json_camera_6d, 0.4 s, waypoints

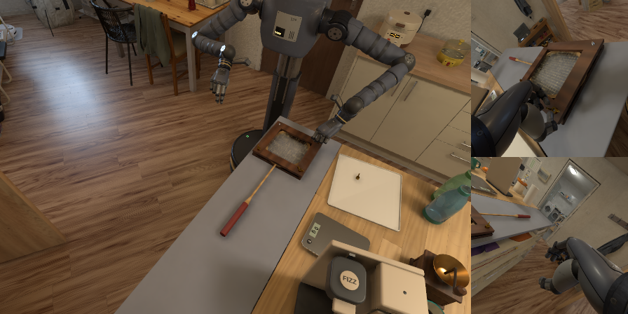R -67 -272 1276, -14 87 47, -18 44 -88, 42, tips 15 18 124, 24 75 126, 6 75 126, -10 40 66, -22 39 59. L 399 -77 1299, -6 64 77, 90 -30 32, 6, tips 17 -32 106, 18 -62 108, 6 -44 74, -10 -40 66, -21 -39 59. Base. Camera 967, 7 -64 -76
{"right": {"position": [-0.067, -0.272, 1.276], "rotation": [0.972, 0.212, -0.098, -0.184, 0.441, -0.878], "gripper": 0.042, "thumb": [0.015, 0.018, 0.124], "index": [0.024, 0.075, 0.126], "middle": [0.006, 0.075, 0.126], "ring": [-0.010, 0.040, 0.066], "little": [-0.022, 0.039, 0.059]}, "left": {"position": [0.399, -0.077, 1.299], "rotation": [-0.438, -0.708, 0.554, 0.897, -0.301, 0.324], "gripper": 0.006, "thumb": [0.017, -0.032, 0.106], "index": [0.018, -0.062, 0.108], "middle": [0.006, -0.044, 0.074], "ring": [-0.010, -0.040, 0.066], "little": [-0.021, -0.039, 0.059]}, "base": [0.000, 0.000, 0.000]}

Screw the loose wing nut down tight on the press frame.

{"right": {"position": [-0.067, -0.272, 1.276], "rotation": [0.972, 0.212, -0.097, -0.184, 0.440, -0.879], "gripper": 0.042, "thumb": [0.015, 0.018, 0.124], "index": [0.024, 0.075, 0.125], "middle": [0.006, 0.075, 0.126], "ring": [-0.010, 0.040, 0.066], "little": [-0.022, 0.039, 0.059]}, "left": {"position": [0.401, -0.078, 1.300], "rotation": [-0.904, -0.362, 0.228, 0.423, -0.673, 0.606], "gripper": 0.005, "thumb": [0.017, -0.032, 0.106], "index": [0.018, -0.062, 0.108], "middle": [0.006, -0.043, 0.074], "ring": [-0.010, -0.040, 0.066], "little": [-0.021, -0.039, 0.059]}, "base": [0.000, 0.000, 0.000]}
